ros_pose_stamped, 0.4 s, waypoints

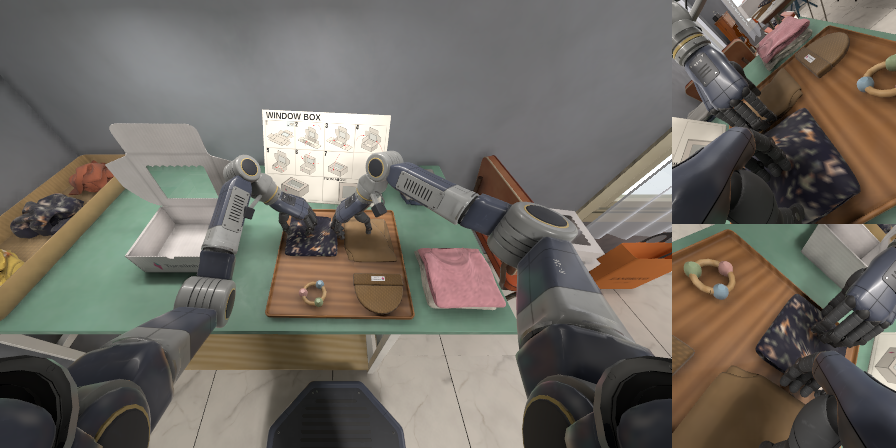R 552 -56 43, -1 -26 -97, 1 97 -26, 65, tips 15 7 124, 21 87 126, 4 87 125, -13 88 121, -28 90 109. L 559 115 42, 0 0 -100, 2 100 0, 40, tips 15 -20 124, 21 -74 125, 4 -75 125, -13 -75 122, -27 -77 109. Base. Head 0 49. Camera 113 0 586, 66 0 -75, 0 -100 0
right_pose: {position: {x: 0.5523, y: -0.0562, z: 0.0430}, orientation: {x: -0.008, y: -0.991, z: 0.130, w: 0.002}}
right_gripper: {position: 0.0653}
right_thumb: {thumb_x: 0.0153, thumb_y: 0.0066, thumb_z: 0.1241}
right_index: {index_x: 0.0210, index_y: 0.0870, index_z: 0.1255}
right_middle: {middle_x: 0.0041, middle_y: 0.0869, middle_z: 0.1248}
right_ring: {ring_x: -0.0129, ring_y: 0.0882, ring_z: 0.1212}
right_little: {little_x: -0.0279, little_y: 0.0895, little_z: 0.1091}
left_pose: {position: {x: 0.5593, y: 0.1153, z: 0.0419}, orientation: {x: -0.008, y: -1.000, z: 0.002, w: 0.001}}
left_gripper: {position: 0.0396}
left_thumb: {thumb_x: 0.0151, thumb_y: -0.0196, thumb_z: 0.1243}
left_index: {index_x: 0.0208, index_y: -0.0737, index_z: 0.1252}
left_middle: {middle_x: 0.0043, middle_y: -0.0746, middle_z: 0.1254}
left_ring: {ring_x: -0.0127, ring_y: -0.0749, ring_z: 0.1220}
left_little: {little_x: -0.0274, little_y: -0.0770, little_z: 0.1089}
base: {forward: 0.0000, left: 0.0000, turn_left: 0.000}
head: {pan: 0.001, tilt: 0.849}

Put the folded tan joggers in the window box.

right_pose: {position: {x: 0.5514, y: -0.0658, z: 0.0297}, orientation: {x: -0.008, y: -0.991, z: 0.130, w: 0.002}}
right_gripper: {position: 0.0654}
right_thumb: {thumb_x: 0.0154, thumb_y: 0.0065, thumb_z: 0.1241}
right_index: {index_x: 0.0210, index_y: 0.0869, index_z: 0.1255}
right_middle: {middle_x: 0.0041, middle_y: 0.0871, middle_z: 0.1248}
right_ring: {ring_x: -0.0128, ring_y: 0.0884, ring_z: 0.1212}
right_little: {little_x: -0.0277, little_y: 0.0887, little_z: 0.1092}
left_pose: {position: {x: 0.5582, y: 0.1153, z: 0.0376}, orientation: {x: -0.008, y: -1.000, z: 0.002, w: 0.001}}
left_thumb: {thumb_x: 0.0144, thumb_y: -0.0203, thumb_z: 0.1245}
left_index: {index_x: 0.0201, index_y: -0.0745, index_z: 0.1252}
left_middle: {middle_x: 0.0043, middle_y: -0.0745, middle_z: 0.1257}
left_little: {little_x: -0.0275, little_y: -0.0770, little_z: 0.1087}
